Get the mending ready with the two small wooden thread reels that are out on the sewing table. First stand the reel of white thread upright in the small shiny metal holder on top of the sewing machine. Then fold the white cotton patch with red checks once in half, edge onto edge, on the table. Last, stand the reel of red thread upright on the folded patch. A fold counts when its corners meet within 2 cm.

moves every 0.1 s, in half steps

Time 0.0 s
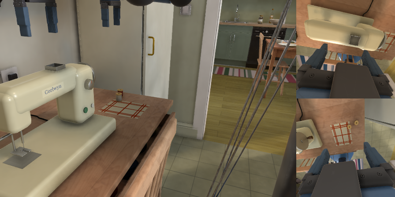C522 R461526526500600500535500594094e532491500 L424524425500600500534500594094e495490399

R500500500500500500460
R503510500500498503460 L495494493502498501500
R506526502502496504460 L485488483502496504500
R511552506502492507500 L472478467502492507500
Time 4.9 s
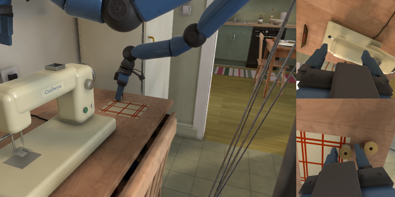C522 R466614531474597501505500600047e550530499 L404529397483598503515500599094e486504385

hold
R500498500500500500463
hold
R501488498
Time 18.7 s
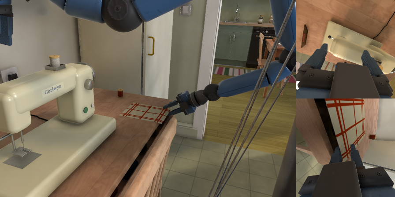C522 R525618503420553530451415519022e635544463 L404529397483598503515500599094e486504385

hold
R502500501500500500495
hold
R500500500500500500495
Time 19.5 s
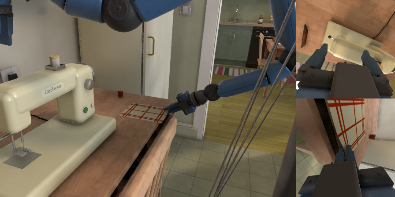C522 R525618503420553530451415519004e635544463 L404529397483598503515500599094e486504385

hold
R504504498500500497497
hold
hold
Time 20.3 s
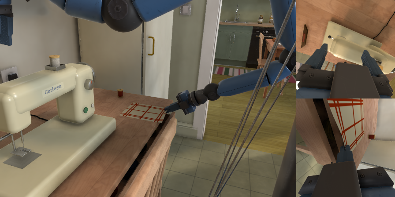C522 R525618503420552530451415518002e635544463 L404529397483598503515500599094e486504385

hold
hold
R501500498498500493500
R500496500494500488500
R497486500492500481500
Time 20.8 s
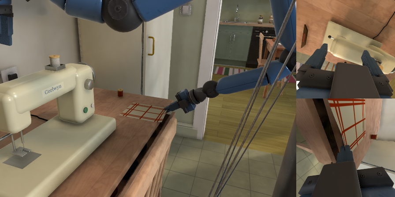C522 R525617503424558528445419521002e635544463 L404529397483598503515500599094e486504385

R494476501490500474500
R490472502488500470500
R489472504488500467500
R486476504488500467500
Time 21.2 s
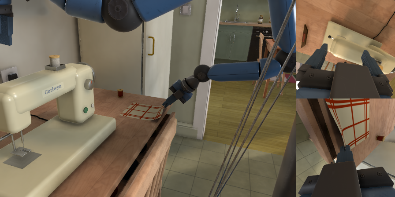C522 R523611504440576523429435527002e632545464 L404529397482598503515500599094e486504385

R485480506488500467500
R481480508486498466500
R478480508486498466500
R475480508488500467500
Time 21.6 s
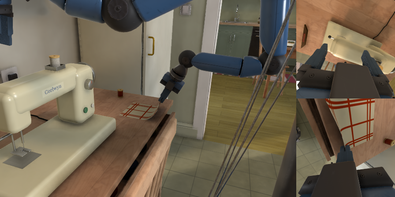C522 R518606505460591514415458532002e618550468 L404529397482598503515500599094e486504385

R474482510488500467500
R469484513486500466500
R463486514486500466500
R460490514488500467500
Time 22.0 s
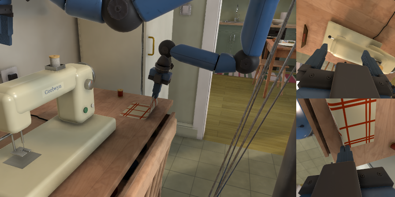C522 R510603508485599505408484535002e597551476 L404529397482598503515500599094e486504385

R456494516490500468500
R444506522490500471500
R433520526490500474500
R433534526494500482500
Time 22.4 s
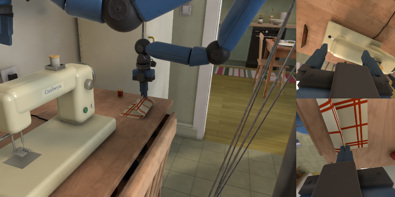C522 R497606513506600498407506535002e571545486 L404529397482598503515500599094e486504385

R441542522496500492500
R457538514498500496500
R475526508
R489512504500500500500
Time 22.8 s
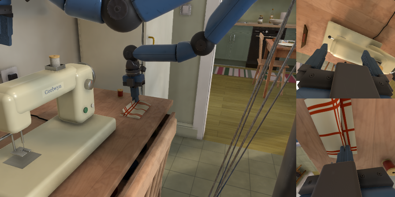C522 R489613516510599496407510535002e557537491 L404529397483598503515500599094e486504385

hold
hold
hold
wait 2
R501500498500500500540
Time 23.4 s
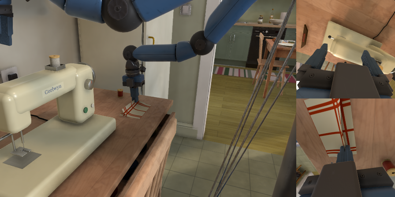C522 R488613516510599496407510535002e556537491 L404529397483598503515500599094e486504385

R501500498500500500540
R502500501500500500540
R502500501500500500540
R500500500500500500537
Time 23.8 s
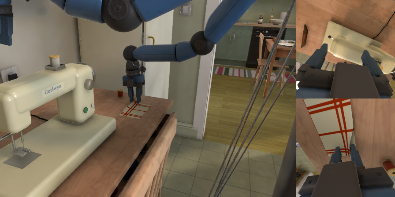C522 R489613516509599496407510535035e556537491 L404529397483598503515500599094e486504385

hold
R500498500
hold
hold
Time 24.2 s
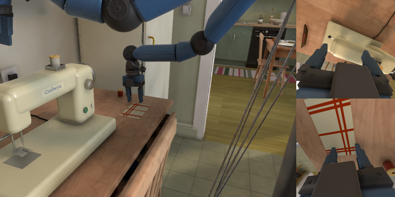C522 R488613516510599496407510535050e556537491 L404529397483598503515500599094e486504385

hold
R500498500
R493486502
R485470506
R479462514500504500500
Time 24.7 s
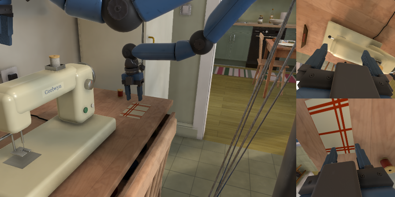C522 R487610517510599496407510535050e555536492 L404529397483598503515500599094e486504385

R476460520500510503500
R481472518499520504500
R489488514499530507500
R492494514498534509500
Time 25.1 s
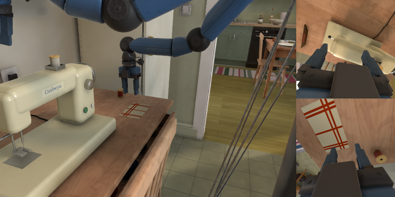C522 R483604521506600495413507548050e553534494 L404529397483598503515500599094e486504385

R493496512498536509500
R490496515501536508500
R492496517501534508500
R492496517498534509500
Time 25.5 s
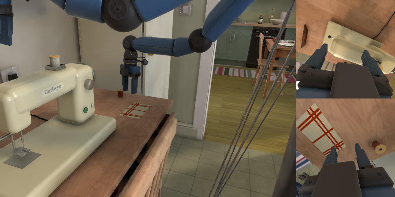C522 R481603524497600494429502570050e555535495 L404529397483598503515500599094e486504385

R491496518498534509500
R489496520501534508500
R491496518501536508500
R491496518498536509500
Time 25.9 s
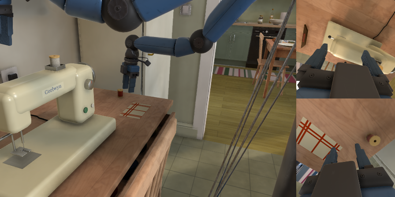C522 R478603528489599496450498587050e557536496 L404529397483598503515500599094e486504385

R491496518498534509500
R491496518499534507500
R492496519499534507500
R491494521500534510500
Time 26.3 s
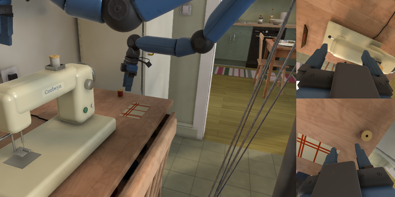C522 R476602532482598498475497597050e558536497 L404529397483598503515500599094e486504385

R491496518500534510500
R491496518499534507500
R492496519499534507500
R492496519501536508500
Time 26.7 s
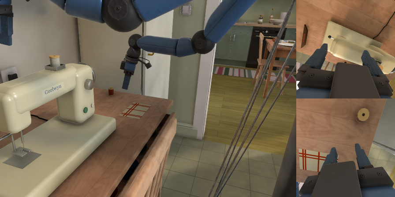C522 R474601537476597504502497600050e559537497 L404529397483598503515500599094e486504385

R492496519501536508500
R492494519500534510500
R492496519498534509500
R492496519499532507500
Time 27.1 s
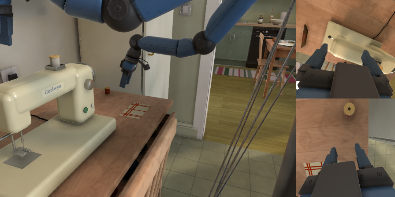C522 R472600541472595510529499596050e559537497 L404529397483598503515500599094e486504385

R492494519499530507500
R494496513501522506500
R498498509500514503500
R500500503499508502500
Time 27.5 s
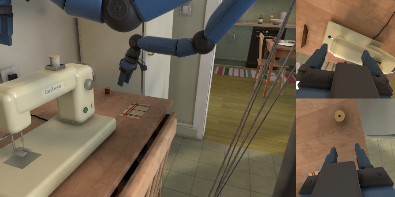C522 R471600544470594515546500589050e559537498 L404529397483598503515500599094e486504385

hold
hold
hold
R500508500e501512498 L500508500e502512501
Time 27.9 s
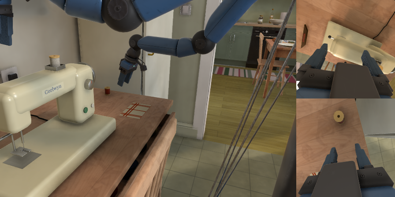C522 R471600544470594515547501588050e559537498 L404529397482598503515500599094e486504385

R500524500e501528498 L500524500e502528501
R500538500e501540498 L500538500e502540501
R500542500e501542498 L500542500e502544501
R500536500e501538498 L500536500e502540501
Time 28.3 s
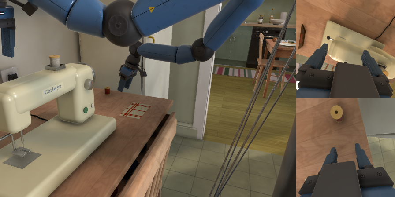C522 R471608544470594515547501588050e559545498 L404538397483598503515500599094e487512385

R500520500e501524498 L500520500e500524500
hold
hold
L503500500
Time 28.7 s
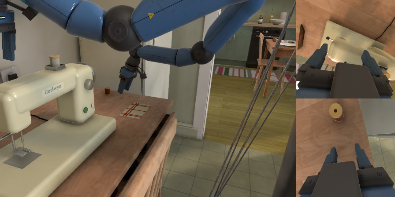C522 R471610544470594515547501588050e559548498 L404539397482598503515500599094e486514385

hold
hold
R492500504503500505500
R484500507507500511500
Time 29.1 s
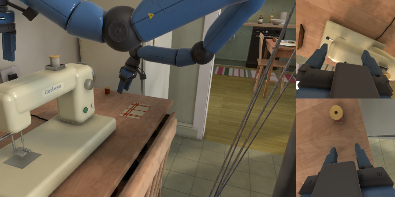C522 R470610545467593517547500588050e559548497 L404540397483598503515500599094e486515385

R474498510510500516500
R466496514512500523500
R459498516513498526500
R458498517513498526500
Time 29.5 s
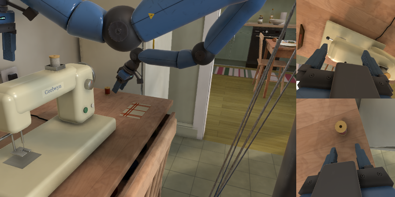C522 R461610548452584525546500589050e560548497 L404540397483598503515500599094e486515385

R458500517511500522500
R461504517507500513500
R458508520
R458512523
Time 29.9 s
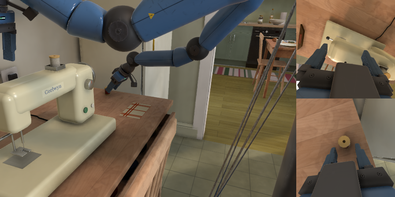C522 R452611552445579528546500589050e554544500 L404540397482598503515500599094e486515385

R465510518
R474508513
R487502507
hold
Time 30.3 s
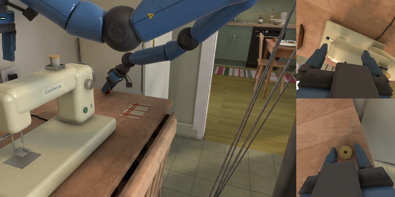C522 R447613555445579528546500589050e545535504 L404540397483598503515500599094e486515385

hold
hold
hold
hold
R500500500500500500460
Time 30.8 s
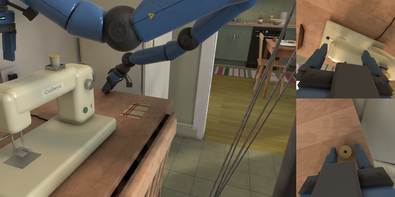C522 R447613555445579528546500589050e545535504 L404540397483598503515500599094e486515385

R500500500500500500460
R500500500500500500460
hold
R500498500500500500460
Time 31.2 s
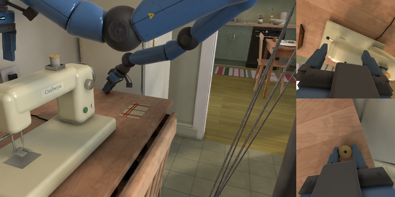C522 R447613555445579528546500589029e544534505 L404540397483598503515500599094e486515385

R500498500500500500471
hold
hold
R501490498
